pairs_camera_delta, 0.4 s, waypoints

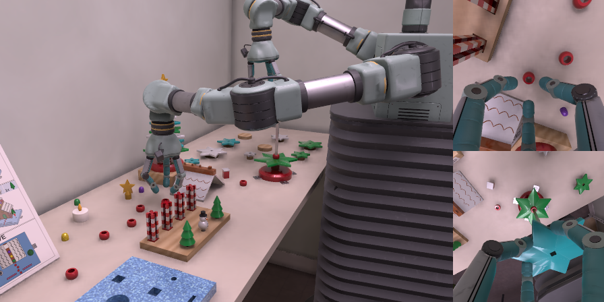R 119 -184 1163, 10 95 31, 99 -12 5, 42, tips 0 -1 143, 38 20 146, -38 19 146. L -165 95 1019, -1 95 30, -84 15 -51, 35, tips 0 26 147, 22 -13 147, -22 -13 146. Base. Camera 455, 1 -95 -30

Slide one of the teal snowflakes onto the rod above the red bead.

R: position x=+0 y=+11 z=+3 rotation rx=-0.1 ry=+0.5 rz=-0.1 grip=-15 thumb thumb_x=+0 thumb_y=+2 thumb_z=-2 index index_x=-16 index_y=-5 index_z=-3 middle middle_x=+17 middle_y=-3 middle_z=-4 | L: position x=-1 y=+9 z=+3 rotation rx=+0.2 ry=+0.0 rz=-0.1 grip=+1 thumb thumb_x=+0 thumb_y=-1 thumb_z=+0 index index_x=+0 index_y=+0 index_z=+0 middle middle_x=+0 middle_y=-1 middle_z=+0 | base forward=+0 left=+0 turn_left=+0.0
